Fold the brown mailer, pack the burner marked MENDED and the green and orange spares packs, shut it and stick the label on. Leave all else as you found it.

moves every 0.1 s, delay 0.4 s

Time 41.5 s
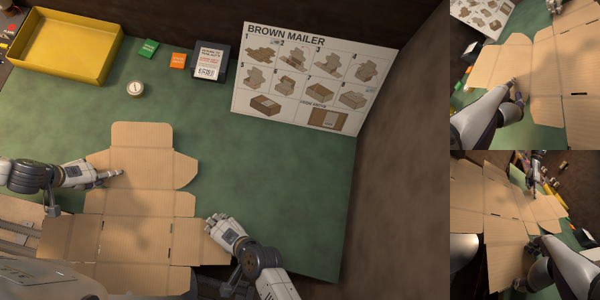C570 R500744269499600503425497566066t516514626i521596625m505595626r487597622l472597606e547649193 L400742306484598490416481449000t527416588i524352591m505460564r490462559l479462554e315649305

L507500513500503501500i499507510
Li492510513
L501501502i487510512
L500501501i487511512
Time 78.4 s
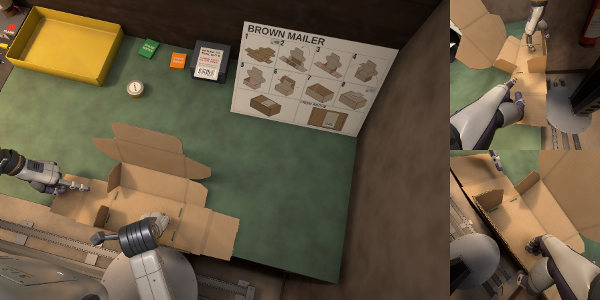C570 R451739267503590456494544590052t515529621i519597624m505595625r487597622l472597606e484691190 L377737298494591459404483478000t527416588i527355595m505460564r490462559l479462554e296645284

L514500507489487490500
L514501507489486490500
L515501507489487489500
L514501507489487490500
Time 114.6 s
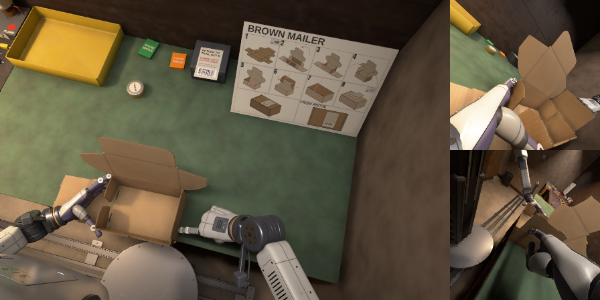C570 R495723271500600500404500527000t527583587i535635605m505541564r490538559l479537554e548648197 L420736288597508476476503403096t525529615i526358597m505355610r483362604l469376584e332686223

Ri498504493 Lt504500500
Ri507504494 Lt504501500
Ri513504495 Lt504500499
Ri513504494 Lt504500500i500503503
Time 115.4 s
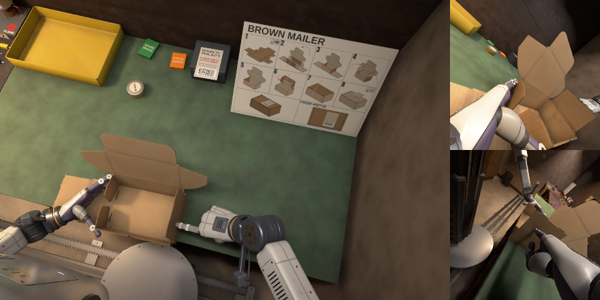C570 R495723271500600500404500527000t527583587i527646594m505541564r490538559l479537554e549648197 L420736289597508477477502403096t530531614i526358599m505354610r483361604l469376584e332686223

Rt493478524i490490514m501500509r500500508l502500507
Rt493474526m501501509r499500508l501500507
Rt495475519i496495505m500502509r498501509l499501508
Rt496476512i496495504m499503509r498502509l499501508
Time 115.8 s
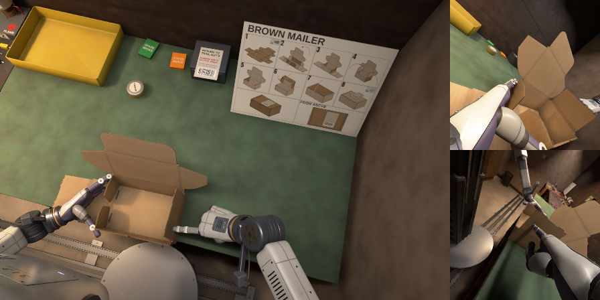C570 R495723271500600500404500527000t527583588i536648589m505540564r490538559l479537554e549648197 L420736288597508477476502403096t531530614i526358599m505354610r483361604l469376584e332686223

Rt497478508i496494505m499503509r499502509l499502508
Rt497480505i496494505m499504509r500503509l500503508
Rt498487503i496494505m500505509r500504509l500503508
Ri496494504m500505509r500505509l500504508
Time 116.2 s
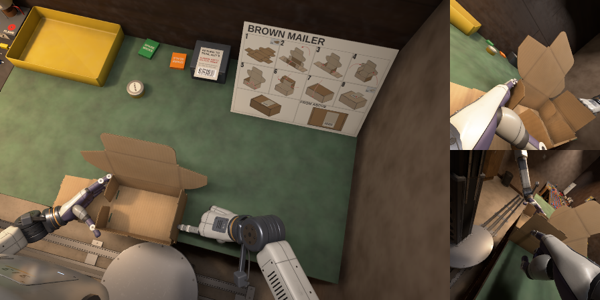C570 R495723271500600500404500527018t520555615i527637604m506541576r489538571l479537565e549648197 L420736288597508477476503403096t531530614i526358599m505354610r483361604l469376584e332686223

Rt499498500i496493504m500506509r500506509l499505508
Rt499499500i496493504m500507509r500506509l499505507
Ri496493504m500508509r500507508l499506507
Rt500498501i497493503m500509508r500508508l500507507
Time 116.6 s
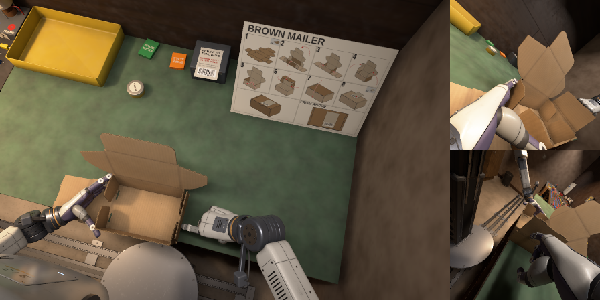C570 R495723271500600500404500527039t516533622i521629611m505546588r488542582l478540575e549648197 L420736288597508477476502403096t531530614i526358599m505354610r483361604l469376584e332686223

Rt500498502i497493503m500509508r500509508l500508506
Rt500498502i497492503m500510507r500509507l500506505
Ri497493503m500511507r500510507l500504504
Rt500499500m500512506r500511506l500502504
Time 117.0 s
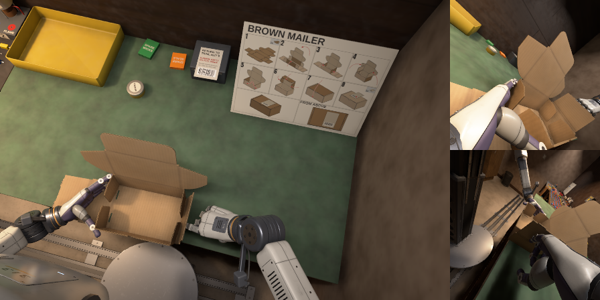C570 R495723271500600500404500527040t515532622i517619616m505555600r488550593l477547585e549648197 L420736288597508477476502403096t531530614i526358599m505354610r483361604l469376584e332686223

Rm500512505r500511505l501502503
Rm500511505r500510505l501502503
R500501501500500502500m500508504r500507504l500503503
R497501503502499508500m500506504r500505504l500503503
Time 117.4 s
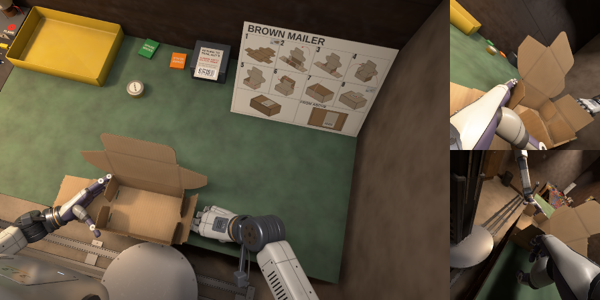C570 R495723271500600500404500527044t515530624i514611620m505567609r488561603l477554591e549648197 L420736288597508477476502403096t531530614i526358599m505354610r483361604l469376584e332686223

R495501505504498515500m500505504r500504503l500503503
R495502506505498519500m500505503r500504503l500502503
R495503505505499519500m500505503r500504503l500502503
R494503506505499519500m500505503r500504503l500503503
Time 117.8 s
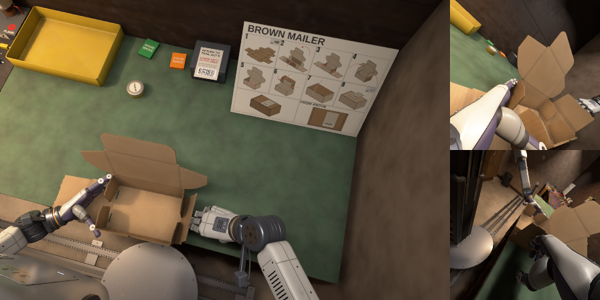C570 R495723271497600500404497527050t515529624i514610621m504579615r488573609l477557596e548649197 L420736288597508477476502403096t531530614i526358599m505354610r483361604l469376584e332686223

R493503506505498519500m500505503r500504503l500503503 Lt501499501
R493503506505498519500m501505503r500504503l500503503 Lt503499500
R494504506504498519500m501505502r500504503l500503502 Lt504500499
R494504506504498519500m501505502r499504502l500504502 Lt504500499
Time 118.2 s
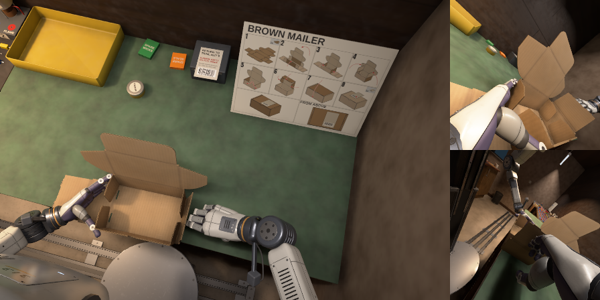C570 R491724273471595507407470523053t515529624i514609621m504584619r488578614l477560600e545654195 L420736288597508477476502403096t531530614i526358599m505354610r483361604l469376584e332686223

R492504506504498517500m501505502r499505502l500504502 Lt504499500
R491503505503499514500m501505502r500505502l500504502 Lt504500500
R489503505502499510500m501504501r500505502l500503502
R488502504501499506500r500505502l500504502
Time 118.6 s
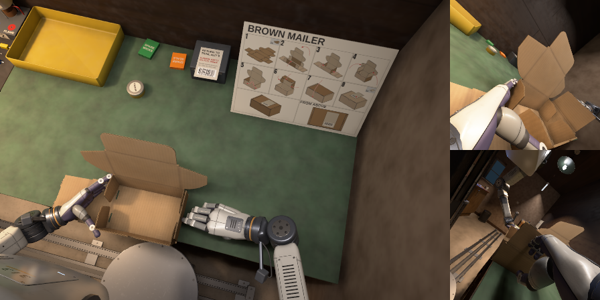C570 R488725276445583511419444518055t515529624i514609621m503590623r488584617l477564603e537665195 L420736288597508477476502403096t532531613i526358599m505354610r483361604l469376584e332686223

R487502504501500503500r500505501l500504502 Lt496499501
R486502504r500505501l499504501 Lt494498502
R485503503r500504501l499504501 Lt495497503
R486504504l499504501 Lt494495503
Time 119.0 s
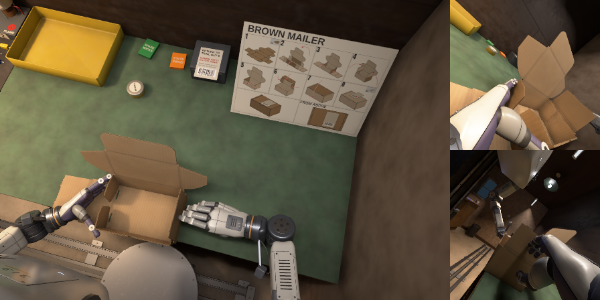C570 R483725277430570514431429514058t515529624i514609621m503594625r488590620l477569606e530673199 L420736289597508477477502403096t535531613i526358599m505354610r483361604l469376584e332686223

R485505504l500504501 Lt493496503
R485506504m501503501l500504501 Lt492499501
R485507504499500498500m501505501l500504501 Lt492500500
R486507504499500496500m502507501l499504500 Lt484502498
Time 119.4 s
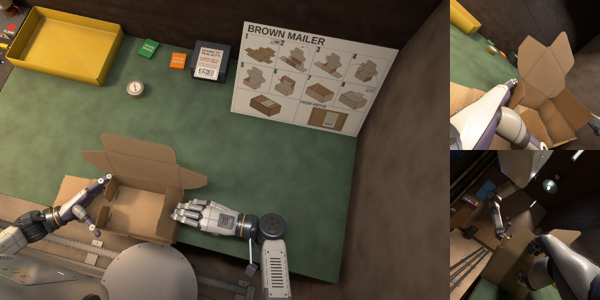C570 R477726278429569514432427513058t515529624i514609621m503594625r488596621l476575608e527676200 L420736288597508477476502403096t532528616i526358599m505354610r483361604l469376584e332686223

R489507503498500493500m503508501l499505500 Lt483501498
R492506502497500488500m504506501l499505500e509493500 Lt485499499
R494505502496500484500m504502500e515489500 Lt492499500
R495504502496500481500m504496499l500504500 Lt497499500
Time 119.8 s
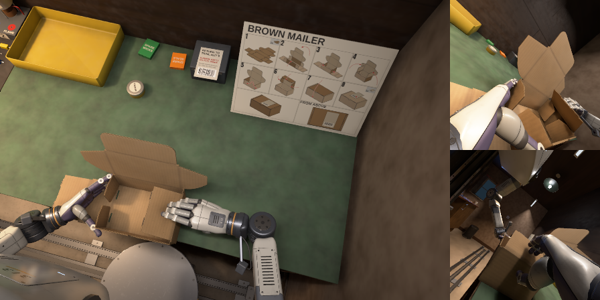C570 R472728280430570514432428514059t515529624i514610620m503595625r488597622l476580609e524679201 L420736288597508476476502403096t524529616i526358599m505354610r483361604l469376584e332686223

R495504502496500480500m503493499l499504500 Lt497498500
R495506502496500480500l499505499
R495508501495500480500l499506498 Lt484493500
R495510501495500480500l499506498
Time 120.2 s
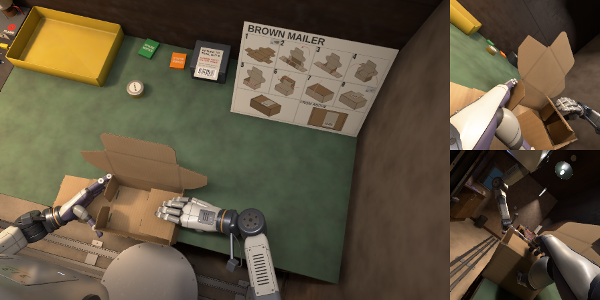C570 R469731280444582511420443516062t515529624i515610621m504601626r488597622l474586609e527676201 L420736289597508477476502403096t508529614i526358599m505354610r483361604l469376584e332686223

R496510501496500480500l499504499 Lt487495500
R496511502496500480500l499503499 Lt492499498
R497510502496500482500 Lt493500498
R499506502497500489500 Lt493499498
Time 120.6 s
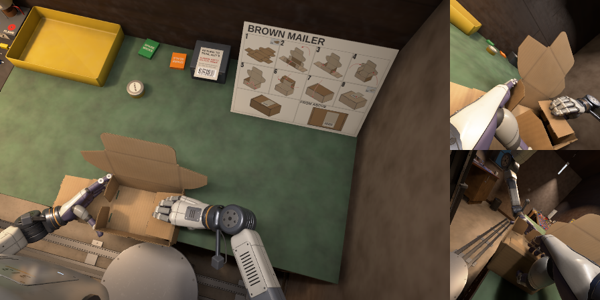C570 R468734280469595506407469519059t515529624i515609621m505597625r488597622l473593608e533673203 L420736289597508477476502403096t500527613i526358599m505354610r483361604l469376584e332686223

hold
hold
Ri499499500l500499500 Lt498498500
Ri506484504m500486500r500485500l498496502
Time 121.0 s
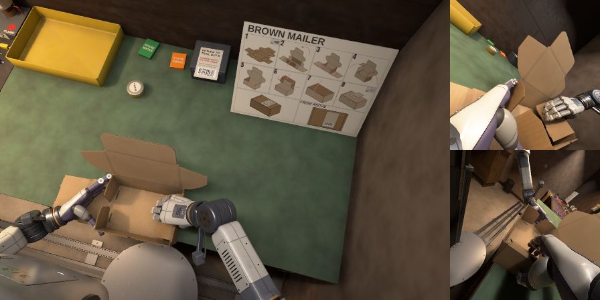C570 R467738280495600501402495519059t515529624i515609621m505597625r488597622l472597606e533674209 L420736289597508477476502403096t489524612i526358599m505354610r483361604l469376584e332686223

Ri507484504r499484501l497493503
Ri505484503r500484500l498492503 Lt499498501
Ri501484501m500492500r500484498l499497501 Lt496498499
Ri499484500m500493499r500484498 Lt494499497
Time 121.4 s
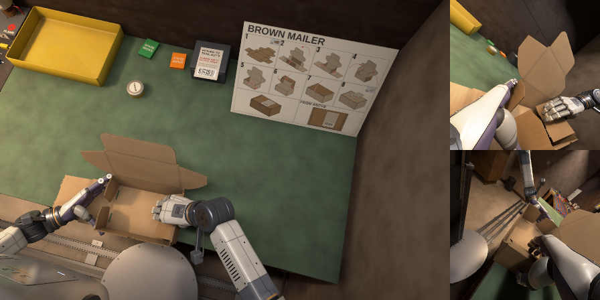C570 R467738281496600501402496519058t515529624i516608621m505597625r488596622l472596607e533674210 L420736289597508477477502403096t485524610i526358599m505354610r483361604l469376584e332686223

Ri499486500m500492499r500484497l500499500 Lt496499499
Rt499501500i500491500m500493499r500485497l501497500 Lt498498500
Rt499503500i500489500r501485496 Lt500499501
Rt500505499i500489500m500495500r502486497l501496500 Lt501501500
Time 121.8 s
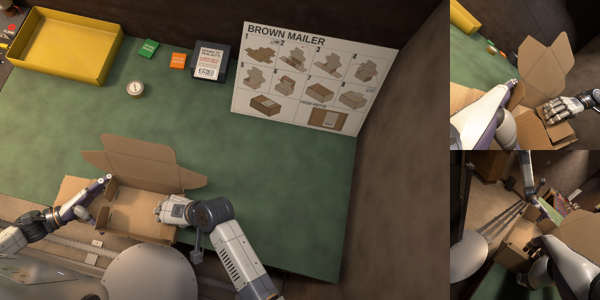C570 R467738281496600501402496519041t515529624i522585625m505583625r487580622l469589609e533674210 L420736289597508477477502403096t483523610i526358599m505354610r483361604l469376584e332686223

Rt500508498i499488499m500494499r503488497l501494500
Ri499488498r503492498l501494500
Rt500509497m500495498r503495499l502494500 Lt501501500
R503502500i499492498m500496499r501499500l502495500
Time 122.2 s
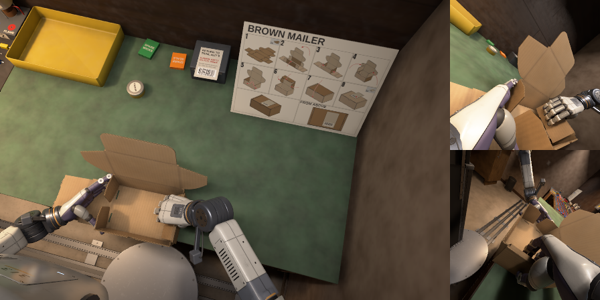C570 R467738281496600500402496519033t515528625i521575626m505576624r487572621l470586609e532675210 L420736289597508477477502403096t480521609i526358599m505354610r483361604l469376584e332686223

R503505500
R503508500
R502511500t500500501i500501499r497504501
R502513500i501501499r495507501
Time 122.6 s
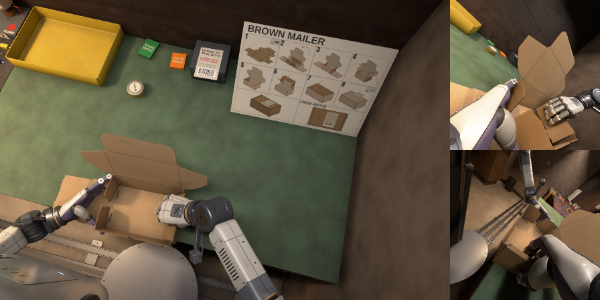C570 R467738281496600501402496519029t515528624i521573626m505573624r490571621l472579609e532675210 L420736289597508477477502403096t480521610i526358599m505354610r483361604l469376584e332686223

R503512500t500501502i501502500r494508501
Rt501504501i501499500r497504500 Lt501500500
Rt501506500i501497501r501498500
Rt502508498i500494500r503496500
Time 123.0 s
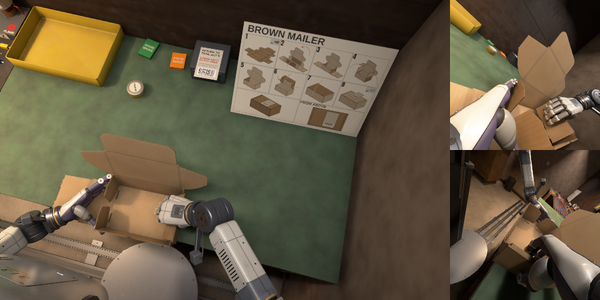C570 R467739281495600501402495519032t515527624i521574625m505573623r488574622l473576609e532675210 L420736288597508477476502403096t481522610i526358599m505354610r483361604l469376584e332686223

Rt501506498i499490500m499492502r503495500l500492500
Rt500502498i500493501r501491501l500486499 Lt499498501
R503505500t499500498i500484497r500485496l500486499
Rt499499498m499493500r499485496l501486497
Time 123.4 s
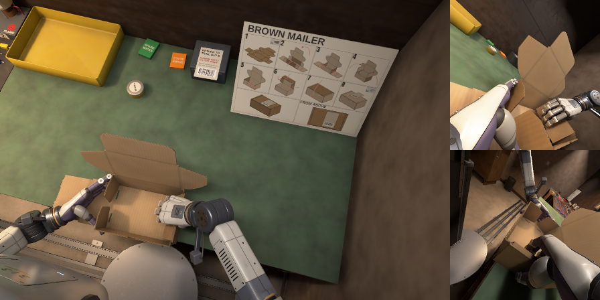C570 R466741281495600501402495519033t515527626i522576626m505575624r485578622l473576609e532675210 L420736289597508477477502403096t481522609i526358599m505354610r483361604l469376584e332686223

Rt500503498i500488496r500485495l502487497
Rt501511497m499495500r501485495l502487496
Rt502518496i500493498m500495500r502486495l503487496
Rt501519496i500495499m500495501l504488495
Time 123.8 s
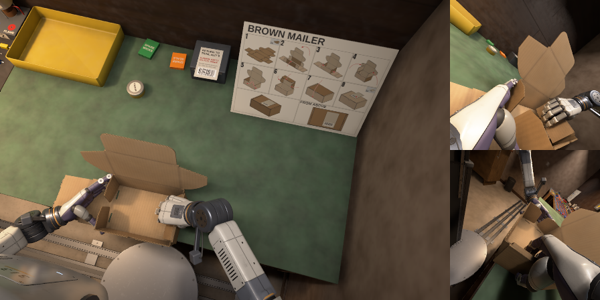C570 R466741281495600501402495519032t514524625i522571626m504571626r486569622l472564609e531675210 L420736288597507477476502403096t481521610i526358599m505354610r483361604l469376584e332686223

hold
hold
Rt502519496i500494499m500496500
Ri500491498m500495500
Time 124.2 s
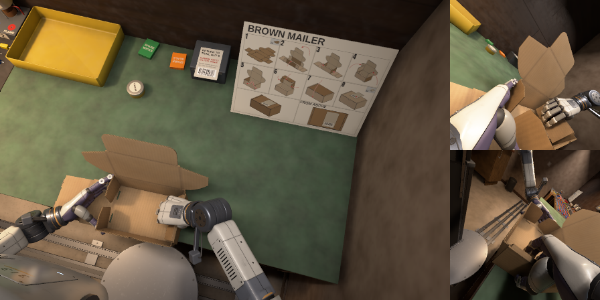C570 R466741281496600501402495518030t515522624i522567624m503567626r485564620l472558608e531676210 L421735288597507476476502403096t481521610i526358599m505354610r483361604l469376584e333686223

Rt501519496i500490497m500494500
Rt499508500i500508500m500508500r499507500l499504500
Rt498512500i499512501m500510500r500511501l498512502
Ri498513501m501508499r501512501l498514502
Rt498510499i497513500m501509499r502513501l499514501
Ri498511499m501510499r502513500l500515499
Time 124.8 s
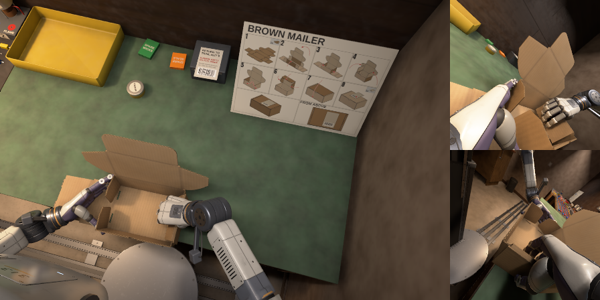C570 R466741281496600501402496517030t515521624i523566625m503567628r485563620l472557607e531676211 L421735288597507476476502403096t481521610i526358599m505354610r483361604l469376584e333686223

Ri501509499m499511499r500512499l502515498
Rt501505499i503503499m498512499r497508499l500509499
Ri503499500m497507501r497501499l499504500
Rt503504499i502497500m498499502r498497500l498502501
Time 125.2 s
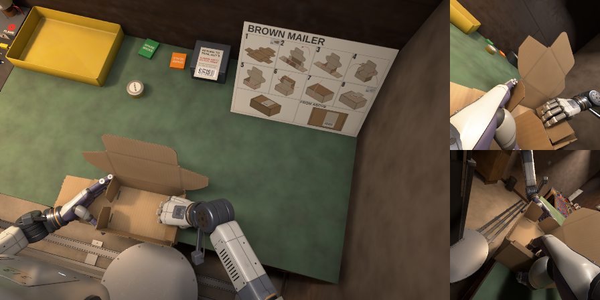C570 R468741280496600501402496519036t514529625i521581625m504579627r486577621l470573609e532675210 L421736288597507476476502403096t481521610i526358599m505354610r483361604l469376584e332686223

Rt504504500i502494501m500493502
Ri501492500m501492500
Ri501491500
Rt501504499i499493500m501497500
